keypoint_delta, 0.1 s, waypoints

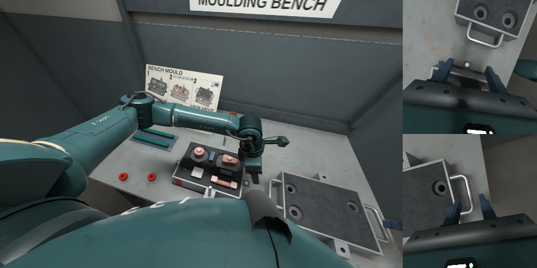R 578 495 77, 12 94 32, 95 -1 -32, 40. L 195 469 247, 33 94 -8, -24 0 -97, 72. Base. Camera 585, 0 74 67, 100 0 0

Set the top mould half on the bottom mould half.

R500499500503501499495501502 L506500489515501510488501515 B499500500
